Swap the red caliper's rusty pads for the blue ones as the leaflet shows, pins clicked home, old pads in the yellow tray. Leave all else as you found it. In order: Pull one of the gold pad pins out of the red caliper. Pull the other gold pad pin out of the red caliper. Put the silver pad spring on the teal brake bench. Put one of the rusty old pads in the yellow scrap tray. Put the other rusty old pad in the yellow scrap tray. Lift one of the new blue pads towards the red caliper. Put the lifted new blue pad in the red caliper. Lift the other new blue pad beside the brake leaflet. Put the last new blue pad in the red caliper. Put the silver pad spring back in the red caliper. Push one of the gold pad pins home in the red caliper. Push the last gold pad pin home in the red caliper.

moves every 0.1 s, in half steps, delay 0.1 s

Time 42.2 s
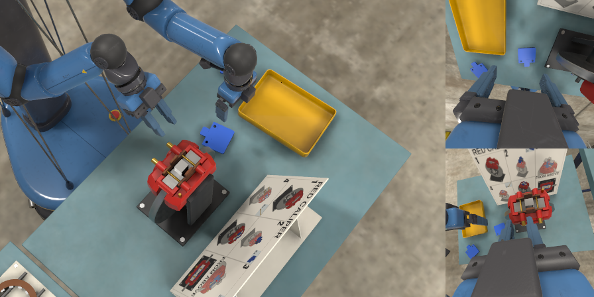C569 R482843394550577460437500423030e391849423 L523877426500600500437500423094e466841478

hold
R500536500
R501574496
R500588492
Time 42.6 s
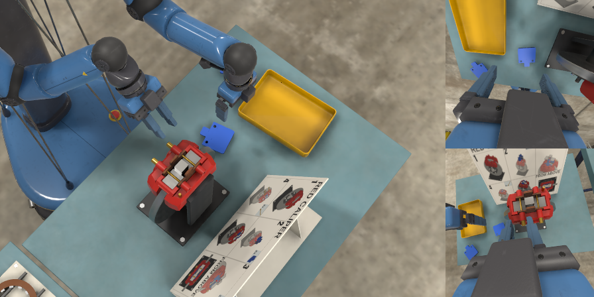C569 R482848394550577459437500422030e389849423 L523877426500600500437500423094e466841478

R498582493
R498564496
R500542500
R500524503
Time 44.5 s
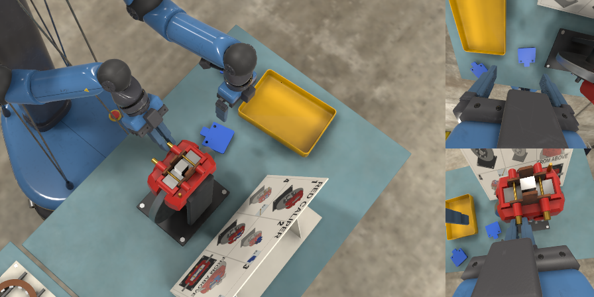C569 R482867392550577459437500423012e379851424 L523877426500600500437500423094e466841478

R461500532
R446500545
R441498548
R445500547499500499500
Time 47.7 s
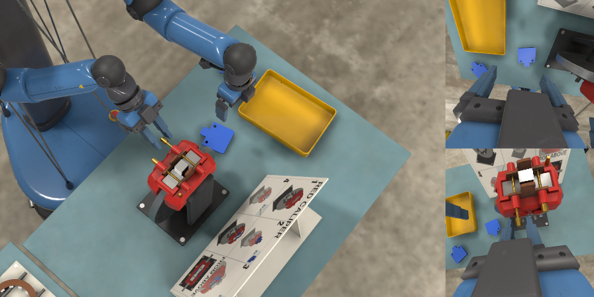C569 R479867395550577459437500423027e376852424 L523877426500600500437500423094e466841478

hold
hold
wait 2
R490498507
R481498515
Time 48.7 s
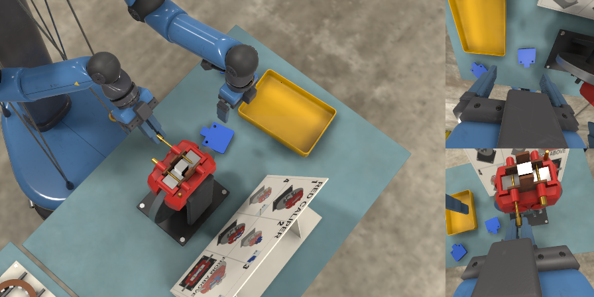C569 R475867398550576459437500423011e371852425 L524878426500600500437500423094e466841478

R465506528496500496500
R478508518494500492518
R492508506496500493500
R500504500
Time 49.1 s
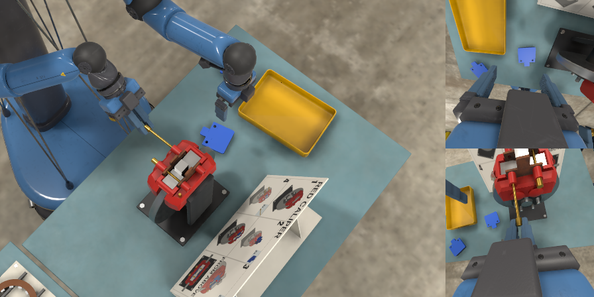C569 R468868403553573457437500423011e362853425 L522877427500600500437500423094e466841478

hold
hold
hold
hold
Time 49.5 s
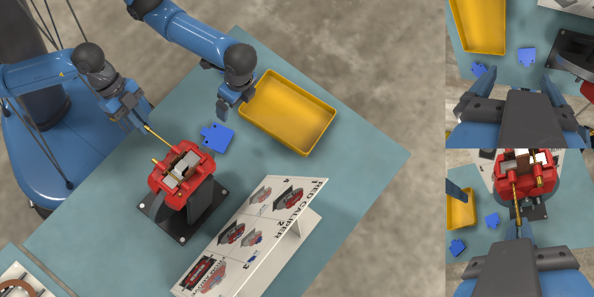C569 R468868403554572456437500423011e361853425 L523877426500600500437500423094e466841478

hold
hold
hold
R501458499
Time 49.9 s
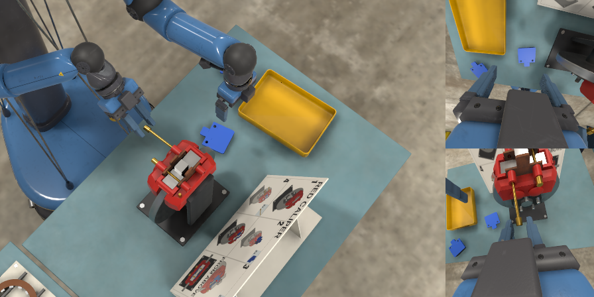C569 R468868403554572456437500423029e361853425 L523877426500600500437500423094e466841478

R503420491
R509434459503500503500
R518470426503500506500
R521494410504500507500
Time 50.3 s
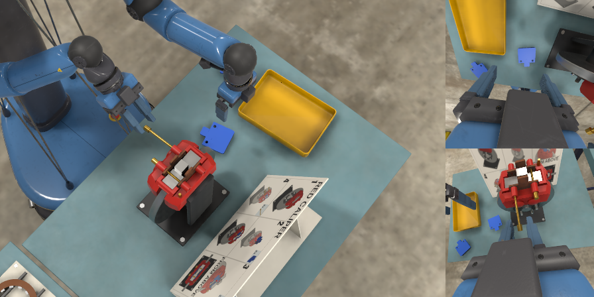C569 R469857399553573457437501422029e368853425 L523877426500600500437500423094e466841478

R519510413504500507500
R511534442
R505554477501500501500
R500548497
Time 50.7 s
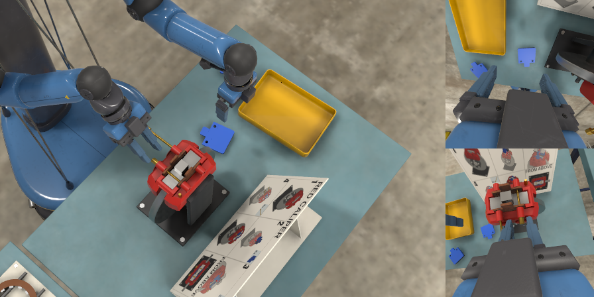C569 R473860382550576459437500422029e375852422 L523877426500600500437500423094e466841478

R497526503
R497510503
R500504500
hold
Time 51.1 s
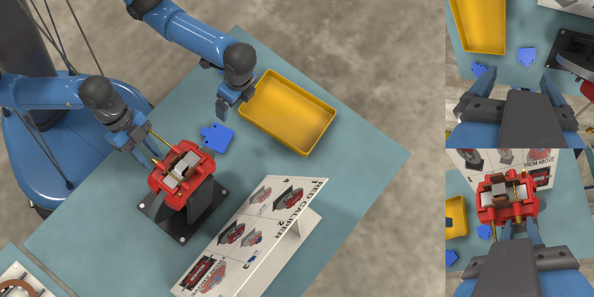C569 R473867382550577460437500422029e372852423 L523877426500600500437500423094e466841478

R500500500500500500470
hold
hold
hold
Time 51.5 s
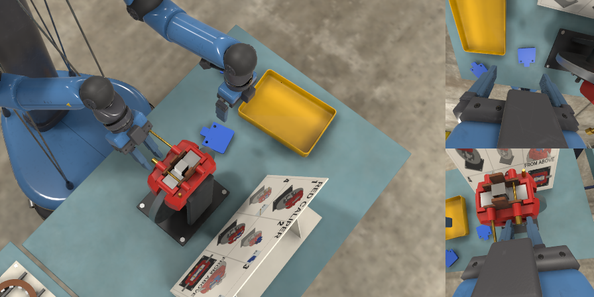C569 R473867382550577460437500422026e372852423 L523877426500600500437500423094e466841478

hold
hold
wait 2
R496500502
R492500506
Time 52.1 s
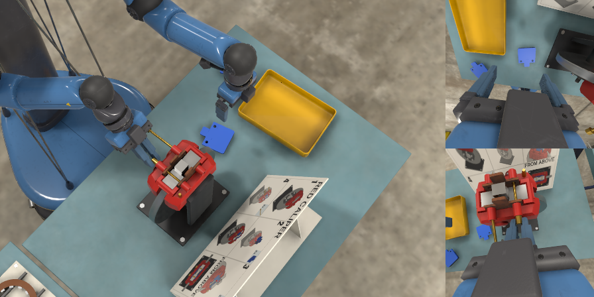C569 R473867382550577460437500422012e372852423 L523877426500600500437500423094e466841478

R489500509
R485500513
R482498516
R478498518
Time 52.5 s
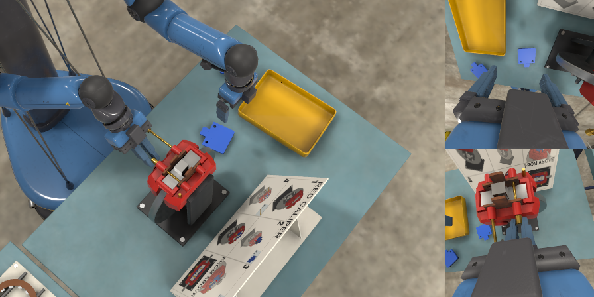C569 R473867382550576459437500422012e370853423 L523877426500600500437500423094e466841478

R475498521
R472500523
R464500529
R457498534
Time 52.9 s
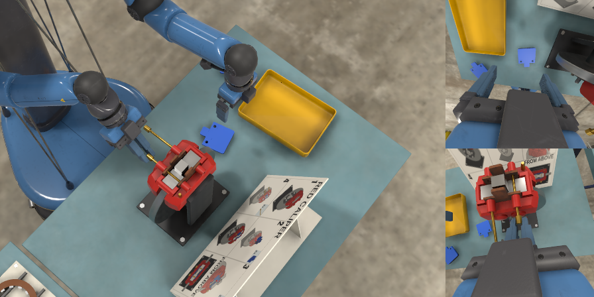C569 R469867385551576459437500422012e367853424 L523877426500600500437500423094e466841478

R456498535500500500500
R459502535
R465506528496500496500
R475510521494500492500
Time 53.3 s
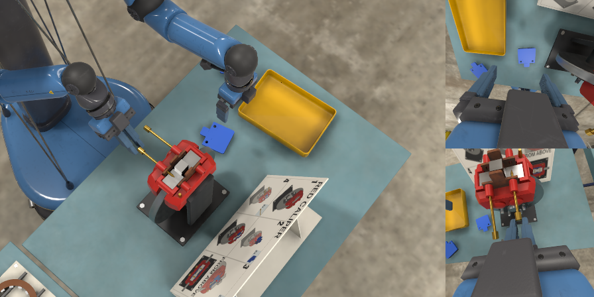C569 R462867391551576459437500422012e359853426 L523877426500600500437500423094e466841478

R485508513496500493500
hold
hold
hold
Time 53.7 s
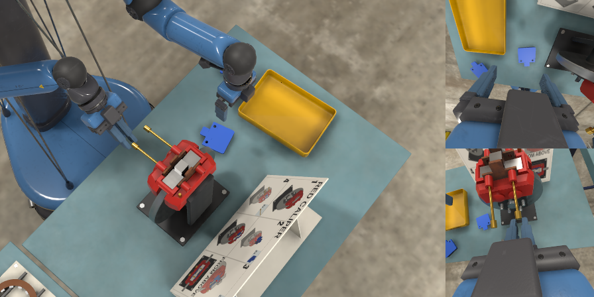C569 R459868394554571456437500422011e352852426 L523877426500600500437500423094e466841478

R496502502
R492502506500500503500
R488502510
R486502512501500501519
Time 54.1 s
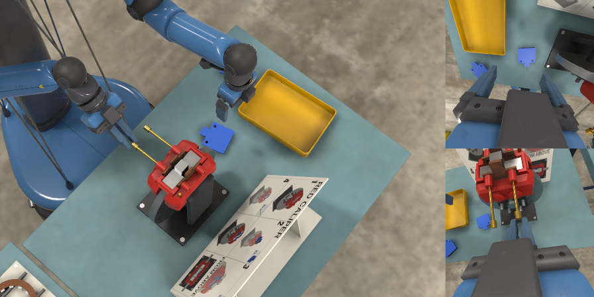C569 R459868394554572456437500422011e351852426 L523877426500600500437500423094e466841478

R489502509
R493500504
hold
hold
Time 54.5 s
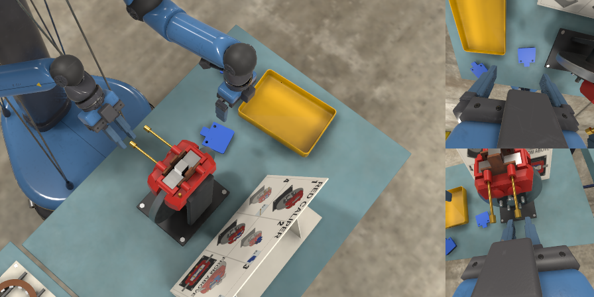C569 R457869395554572456437500422030e350852426 L523877426500600500437500423094e466841478

hold
hold
hold
hold
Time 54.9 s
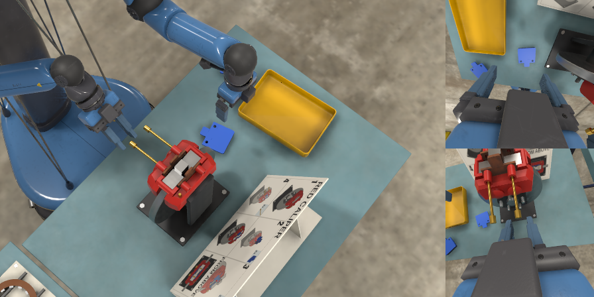C569 R457869395554572456437500422030e350852426 L523877426500600500437500423094e466841478

hold
hold
R504454498
R513412493500500500510
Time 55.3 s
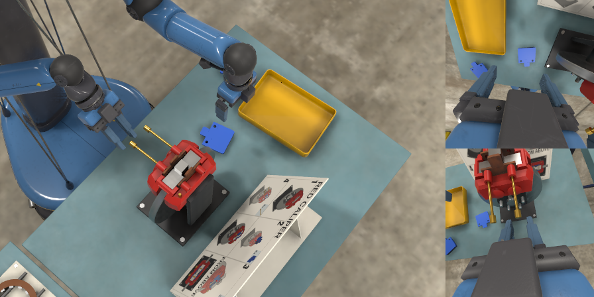C569 R457869395554572456437500422030e350852426 L523877426500600500437500423094e466841478

R543426475504500504500
R577460457506500508500
R593476448507500510500
R595480446507500510500
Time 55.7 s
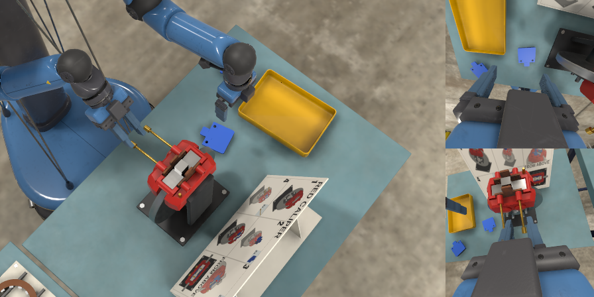C569 R466855390552575458437500422031e368853424 L523877426500600500437500423094e466841478

R592480446507500510500
R586486449506500508500
R561516464506500505500
R535546481503500503500
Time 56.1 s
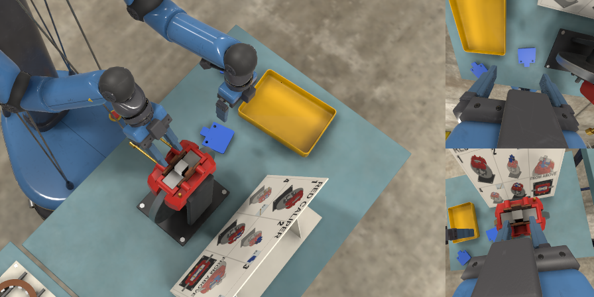C569 R487851378546581462437500422040e394847417 L523877426500600500437500423094e466841478

R515544492
R503526500
R497512503
hold
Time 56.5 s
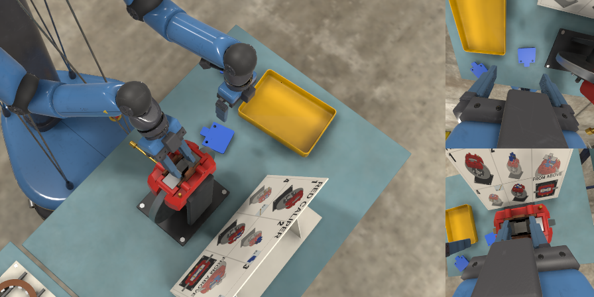C569 R492859375545582464437500422040e396846416 L523877426500600500437500423094e466841478

hold
R500500500500500500460
hold
hold
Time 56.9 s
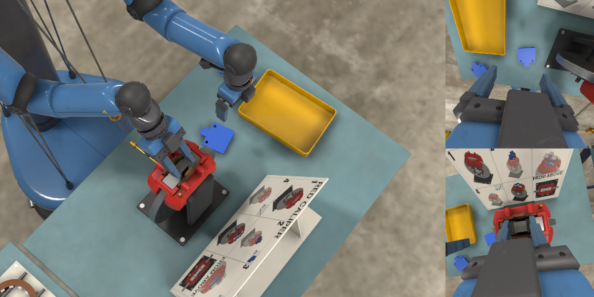C569 R491859376545582464437500422038e396846416 L523877426500600500437500423094e466841478

hold
hold
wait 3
R500466500 L482466475490500490460
R496436496 L466432449478500479460
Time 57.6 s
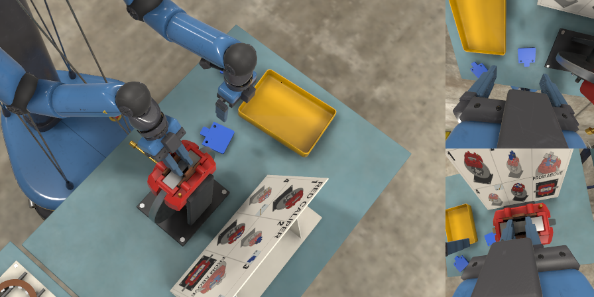C569 R491859376545582464437500422025e396846416 L523877426500600500437500423094e466841478

R471432478 L456422439477500475460
R446444458501502501500 L454426438477500475500
R429464441 L451432432477500475460
R422486434501500501500 L448438429477498475500
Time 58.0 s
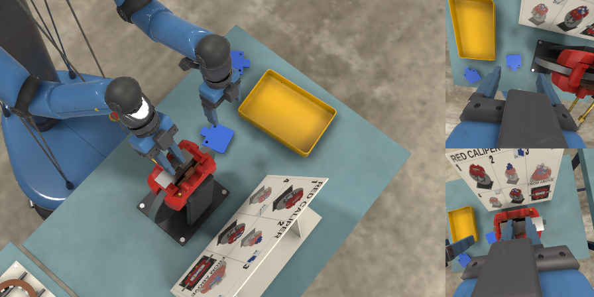C569 R486846371544582464437500423025e398845413 L515862414517597484436498423070e459843477

R419508435 L445446427478498474500
R418526439 L443456427478500474500
R422546446 L438468425478500474500
R431560451 L437478424479500472500
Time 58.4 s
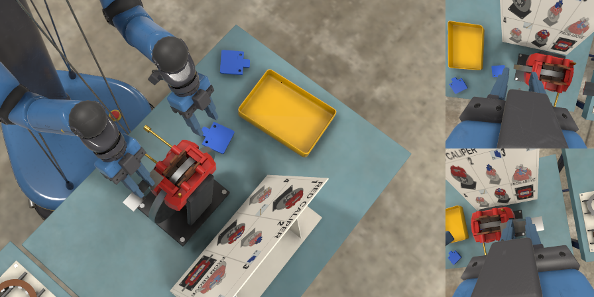C569 R466849355544582465437501423025e385849411 L501849396538586466437498423045e448844474

R441574458 L441488428481500474500
R449586466 L449498438485500478500
R462594473 L466502457490500485500
R471598478 L482502475494500492500
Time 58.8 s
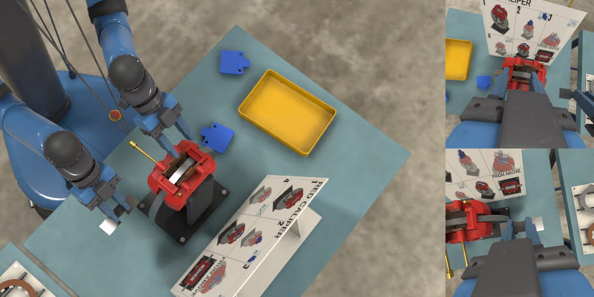C569 R454866346544583465437500423025e373852416 L489847381553573457437500422045e441845473

R483604484
R491606489 L499500499499502499500
R500604492499500499500
R507604496
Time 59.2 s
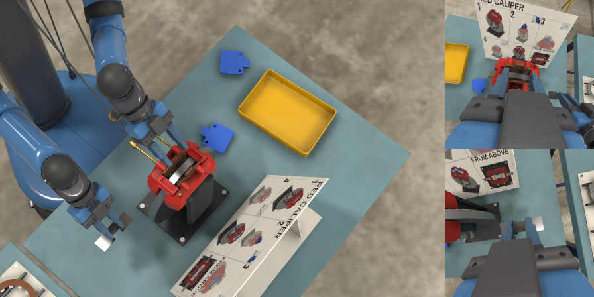C569 R450886343544583464437500423025e369852419 L488847379555571455437500423045e440845473

R513604498
R517604499
R514596500
R510582501499498499500
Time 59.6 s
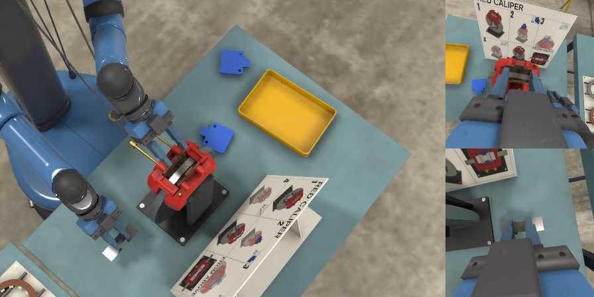C569 R452910342544582464437500423025e370852419 L488847379555571455436500423045e440845473

R504556501
R503530500500500500515
R501512501
hold
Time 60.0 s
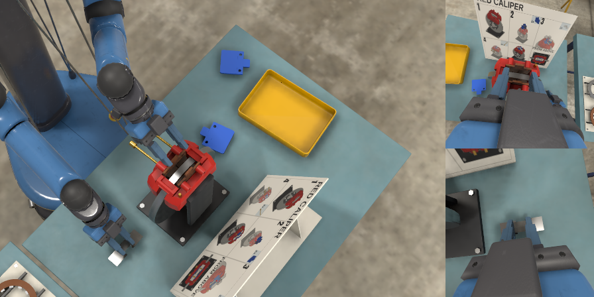C569 R454923342545582464437500422027e373852416 L488847379555571455436500423045e440845473

hold
R500500500
hold
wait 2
R500456500 L500518500
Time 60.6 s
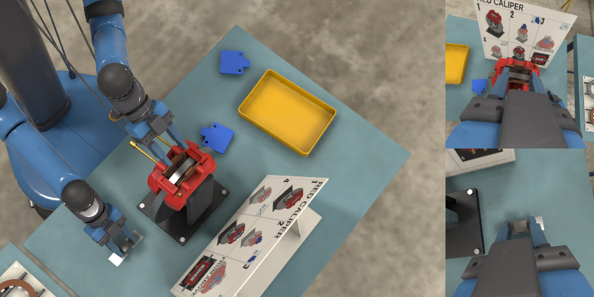C569 R454923342545582464437500422040e373852416 L488847379555571455436500423045e440845473

R500412500 L500536500
R499396501 L500542503
R500404500 L500542503499498501500
R500442500 L500530500
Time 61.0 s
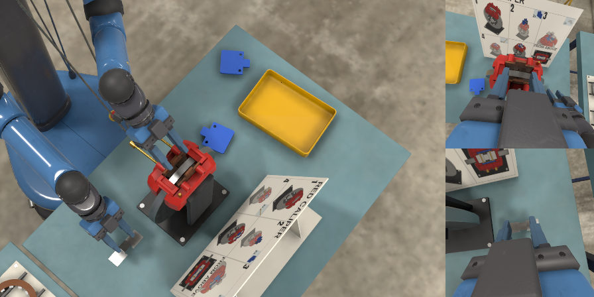C569 R454906342545582464437500422040e370852419 L488855379555571455437500423045e439846476

R500480500 L500516500500500500500
hold
L500502500
L500500500500500500460
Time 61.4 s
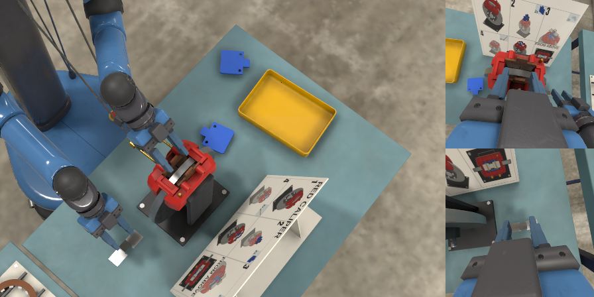C569 R454901342545582464437500422040e370852419 L488858379555571455437500422045e439847477

L500500500500500500460
L500498500500500500460
L500498500500500500463
hold
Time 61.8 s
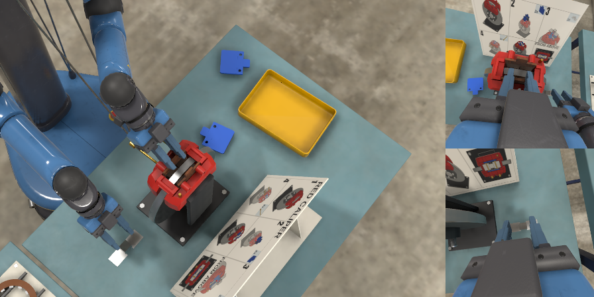C569 R454901342545582464437500422040e370852419 L488858379555571455437500422026e439847477

hold
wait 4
L499470501
L499438501
L499410499
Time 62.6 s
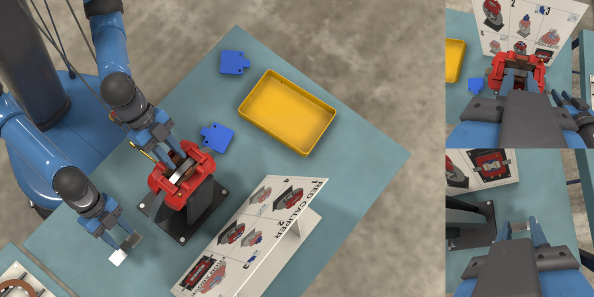C569 R454901342545582464437500422040e370852419 L488856379555571455437500422026e439847476

L501398501501502499500
L514416511508512494500
L527444520517522491500
L535466527520528491500
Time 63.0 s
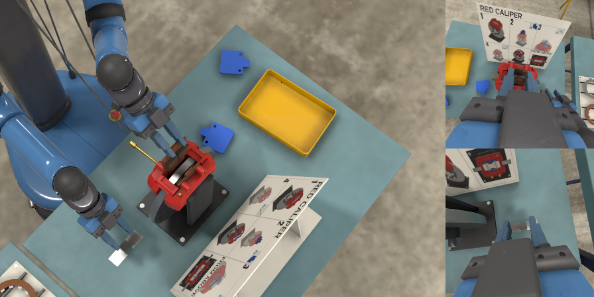C569 R453901342545582464437500422040e370852419 L490836380554572455432505427026e443842468

L536478529521528489500
L536486529521528489500
L536492529521528489500
L536500529522528488500
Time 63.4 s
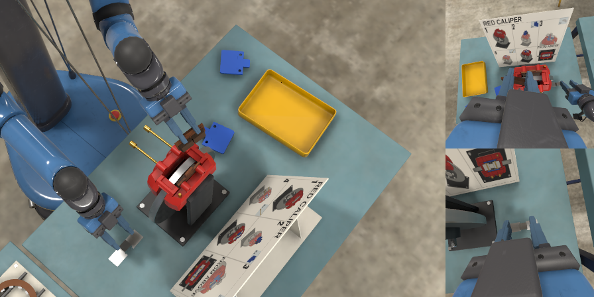C569 R454901342545582464437500422040e370852419 L497832386550575456420519443026e447842467

L535506527522528488500
L533510529524528489500
L535516530524528489500
L536520529521528489500
